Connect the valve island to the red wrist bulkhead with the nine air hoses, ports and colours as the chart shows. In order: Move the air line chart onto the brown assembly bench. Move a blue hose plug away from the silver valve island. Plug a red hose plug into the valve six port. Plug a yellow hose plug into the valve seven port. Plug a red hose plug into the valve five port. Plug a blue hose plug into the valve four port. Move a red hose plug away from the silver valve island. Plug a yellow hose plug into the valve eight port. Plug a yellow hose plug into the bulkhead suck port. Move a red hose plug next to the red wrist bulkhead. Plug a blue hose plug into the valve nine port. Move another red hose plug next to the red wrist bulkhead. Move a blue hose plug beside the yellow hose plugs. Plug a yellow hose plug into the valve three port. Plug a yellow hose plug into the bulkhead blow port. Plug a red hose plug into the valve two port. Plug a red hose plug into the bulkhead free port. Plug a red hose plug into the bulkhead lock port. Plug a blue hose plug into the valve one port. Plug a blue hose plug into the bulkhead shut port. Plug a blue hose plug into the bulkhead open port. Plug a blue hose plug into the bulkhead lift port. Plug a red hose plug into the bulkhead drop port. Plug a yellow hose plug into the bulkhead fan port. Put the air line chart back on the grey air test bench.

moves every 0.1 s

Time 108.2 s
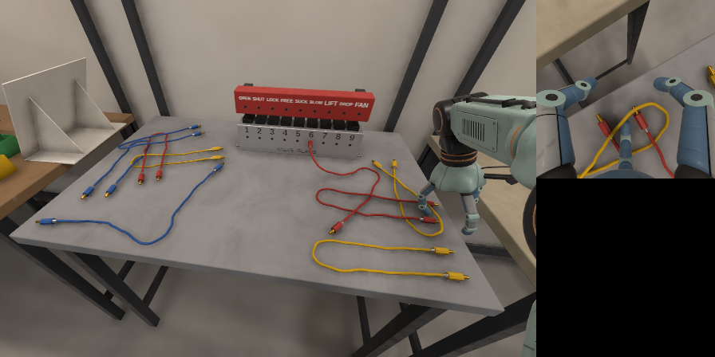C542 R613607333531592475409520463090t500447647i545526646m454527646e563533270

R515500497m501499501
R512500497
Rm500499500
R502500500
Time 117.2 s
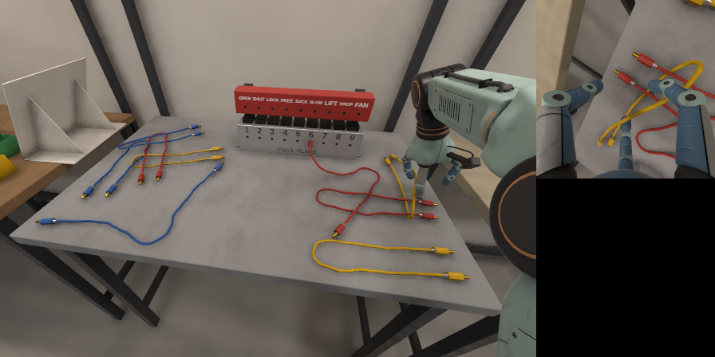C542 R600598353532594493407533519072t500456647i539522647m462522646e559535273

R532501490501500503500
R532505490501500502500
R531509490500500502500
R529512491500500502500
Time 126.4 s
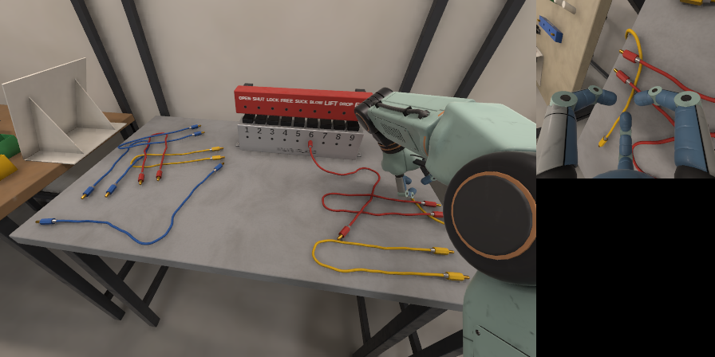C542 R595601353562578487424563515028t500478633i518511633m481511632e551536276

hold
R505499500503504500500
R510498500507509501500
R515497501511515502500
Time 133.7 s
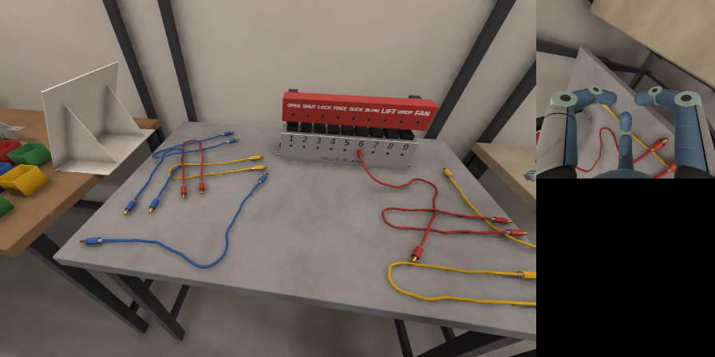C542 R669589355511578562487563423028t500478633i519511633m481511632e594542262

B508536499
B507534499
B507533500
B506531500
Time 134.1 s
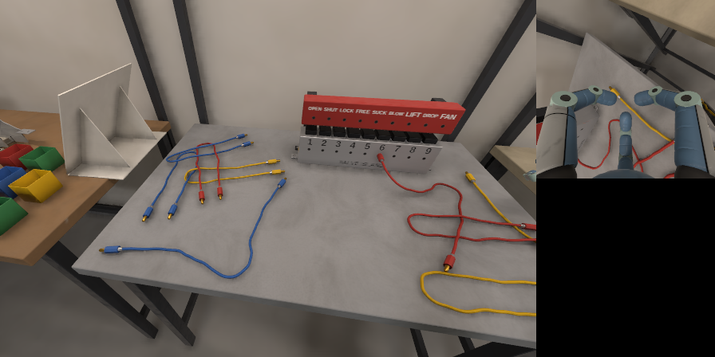C542 R669589355511578562487563423028t500478633i519511633m481511632e596542262

B506528500
B505524500
B505521500
B504518500
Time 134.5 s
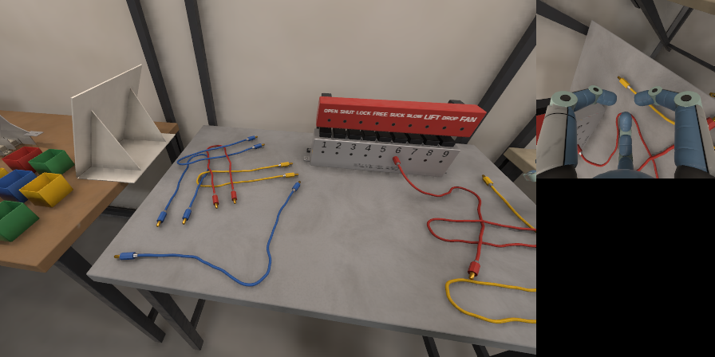C542 R669589355511578562487563423028t500478633i519511633m481511632e594542262

B503514500
B502509500
B501504500
hold
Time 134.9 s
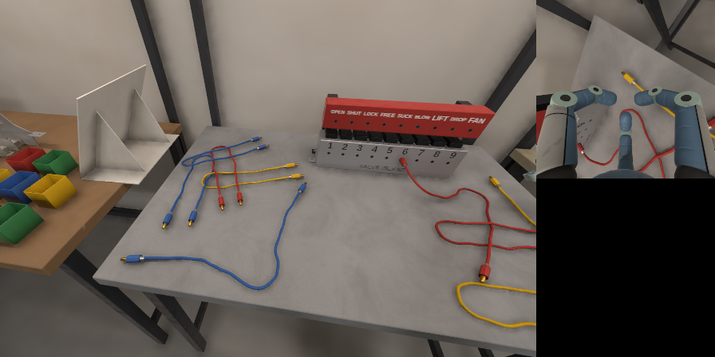C542 R669589354511578562487563423028t500478633i519511633m481511632e594542262

hold
hold
hold
R502511504
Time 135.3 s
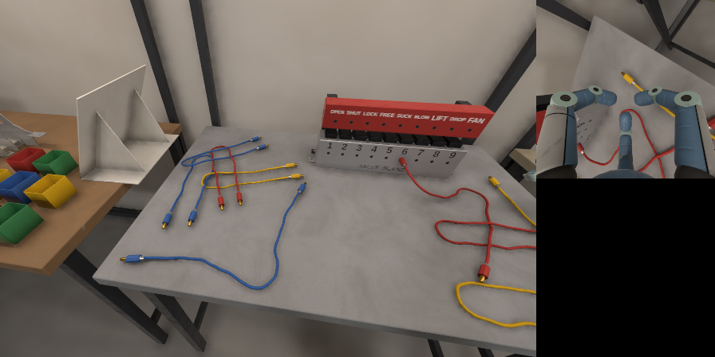C542 R669590355511578562487563423028t500478633i519511633m481511632e594542262

R504522508
R504526509
R502524508
R501515505
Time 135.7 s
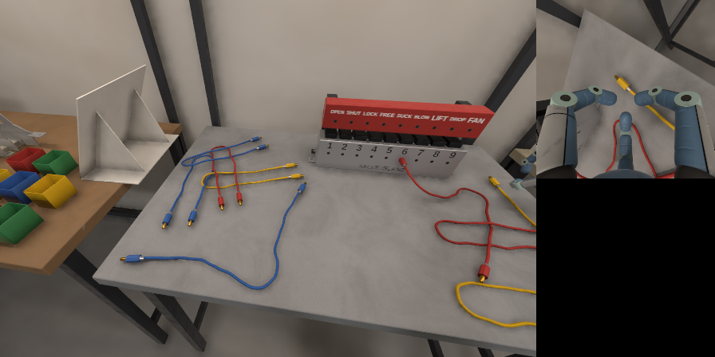C542 R670601358510578562487563423028t500478633i519511633m481511632e596546265

hold
hold
hold
R500505509
R500510518
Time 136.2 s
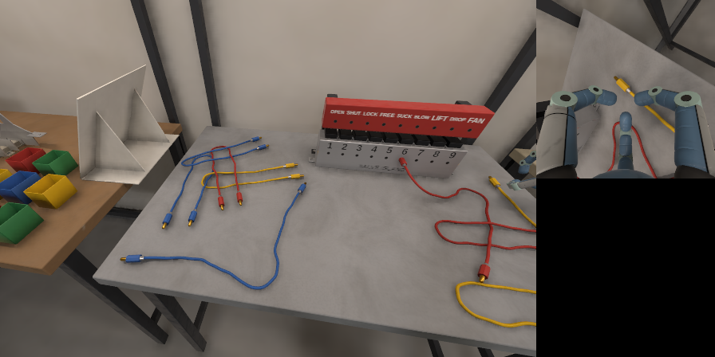C542 R671601360511578562487563423028t500478633i519511633m481511632e597548267

R499514522500501500500
R499516522
R500520518
R501523513501501500500
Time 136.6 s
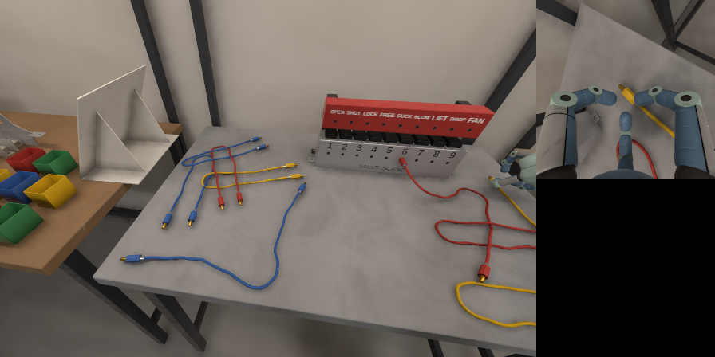C542 R670609369511578562486563423028t500478633i519511633m481511632e600556272

R501517506
R500511502
R499505501
hold
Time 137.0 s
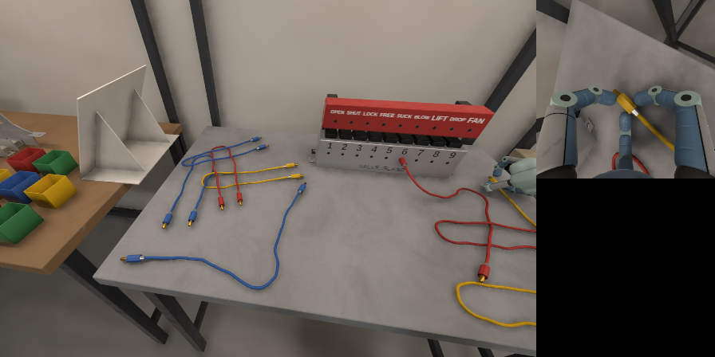C542 R671614371512577562485563424027t500478633i519510632m481510632e600558273

Ri500501500m500501501
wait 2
R500505501t500505500i496498500m504498501
R500506501
R500506501t500505500i496499500m504499500
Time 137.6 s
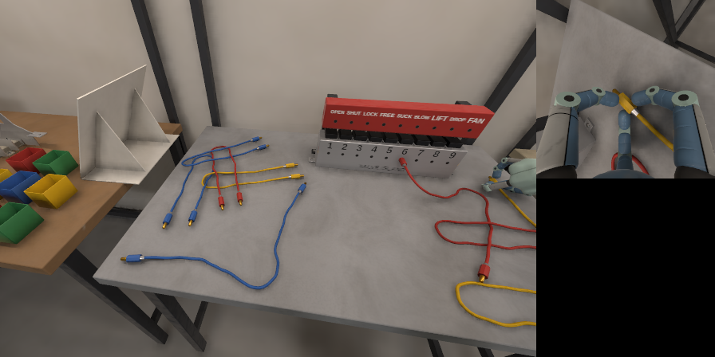C542 R671614371512578562485563424020t500482633i517507632m484507632e600558273

Rt500500499i499501500m501501500
Rt500503498i494499497m507499497
Rt500508495i487495492m513495492
R501502501t500513492i482492487m518492487
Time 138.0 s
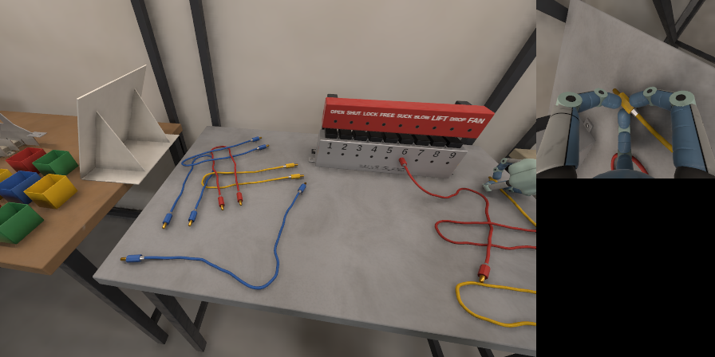C542 R671614371512578562485563424014t500486630i515506631m486505631e600558273

R501498501t500510494i484493489
R500494501t500506497m516494488
R500489500t500500502i487495491m514495490
R500486500t500497505i488497492m512497492
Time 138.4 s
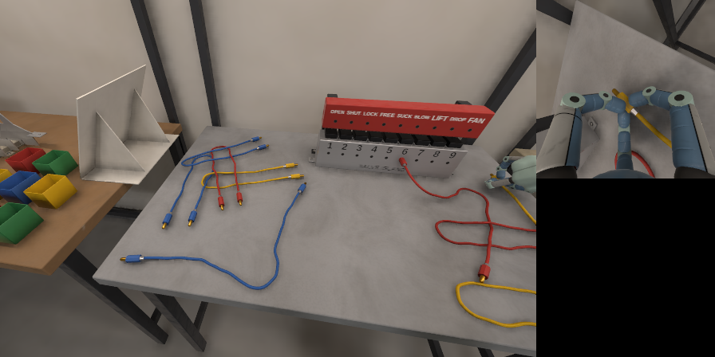C542 R671611371511578562485563424010t500491626i514505632m486505632e600558273

R500486500t500495505i490499493m510498493
R500491500t500495505i491500494m509499494
R500496500t500496503i492501495m508500495
Ri492501496m507500495
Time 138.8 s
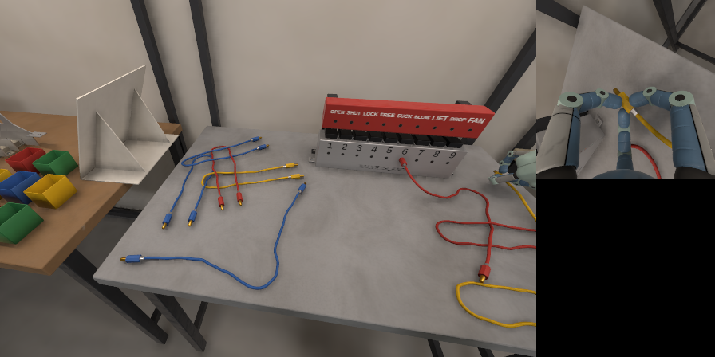C542 R671608371512577562485563424014t500486631i514506631m486506632e600558273

Ri493501496m507500496
hold
Ri492499495m508499495
Rt500501500m509499495
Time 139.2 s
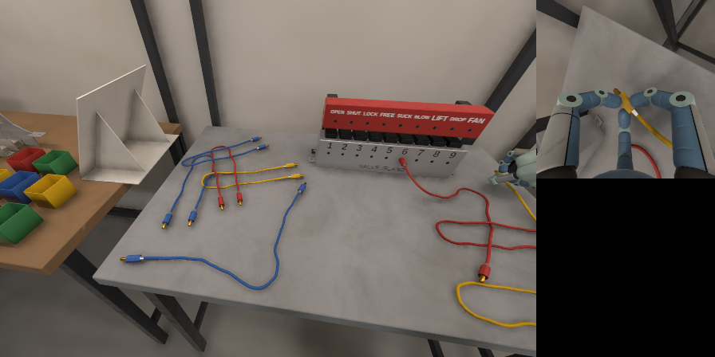C542 R671608371512577562485563424015t500485631i514507631m486506631e600558273

Ri491498495
Ri491498494m509499494
hold
hold
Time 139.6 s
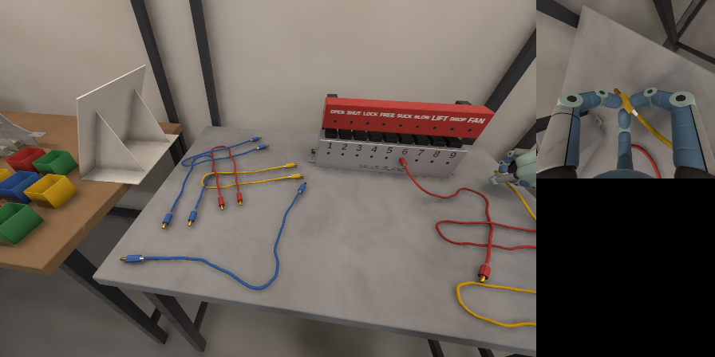C542 R671608371512577562485563424014t500486631i514507631m486506631e600558273

hold
hold
hold
hold
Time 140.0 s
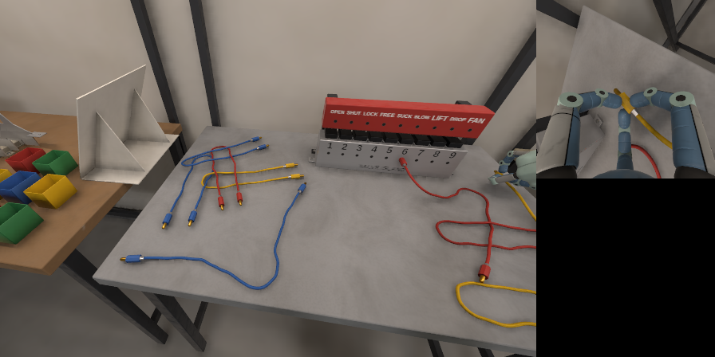C542 R671608371512577562485563424014t500486631i514507631m486506631e600558273

hold
hold
hold
hold
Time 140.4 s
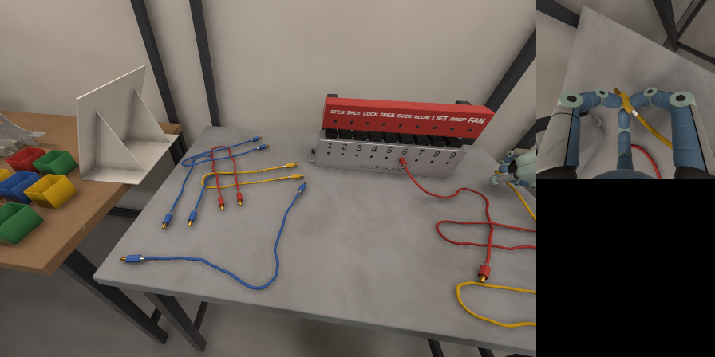C542 R671608371512577562485563424014t500486631i514507631m486506631e600558273

hold
hold
hold
hold
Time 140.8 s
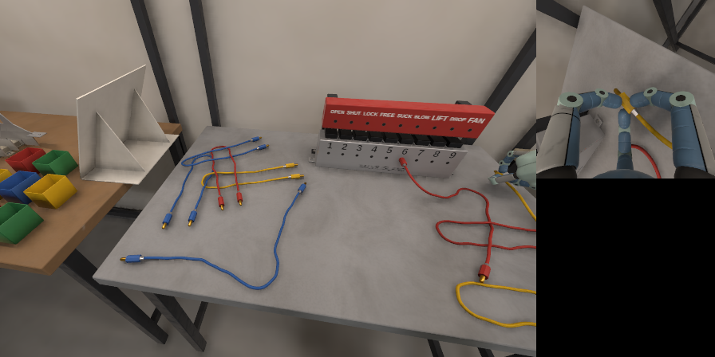C542 R671608371512577562485563424014t500486631i514507631m486506631e600558273

Rm510499495
hold
hold
hold
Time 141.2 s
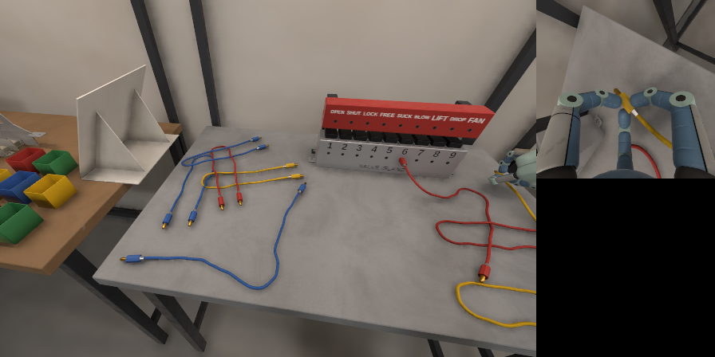C542 R671608371512577562485563424014t500486631i514507631m486506631e600558273

Rm510500495
hold
hold
Rm509500495
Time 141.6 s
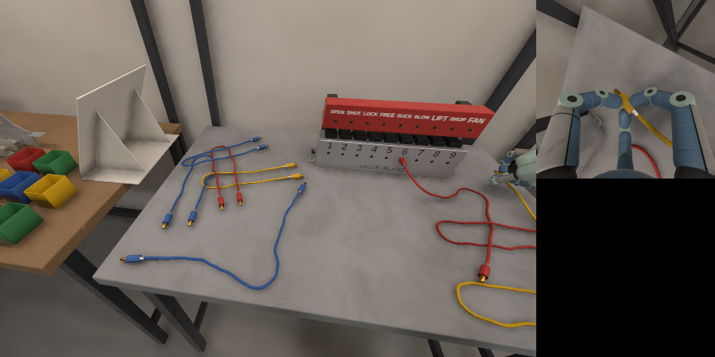C542 R671608371512577562485563424014t500486631i514507631m486507632e600558273

Ri491498495
hold
hold
Rt500499501m509499495
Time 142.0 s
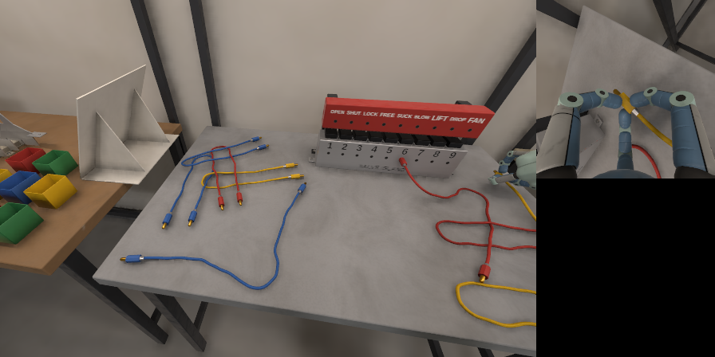C542 R671608371512577562485563424014t500486631i515507631m486507632e600558273

hold
Ri491499495
Rm508499495
hold
R499499499499498500500t500503498i488497492m511498493
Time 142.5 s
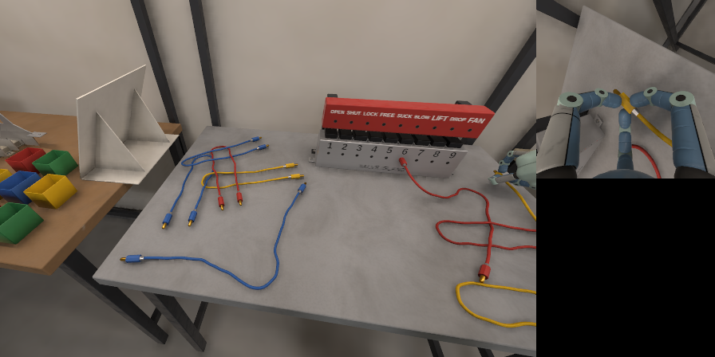C542 R671608371512577562485563424015t500485632i515507631m486507632e600558273

R497495497500493500500t500507495i484495488m516495488
R495491495500487500500
R492486493500481501500t500504498i483495488
R487484490500477502500t500501501m517495488
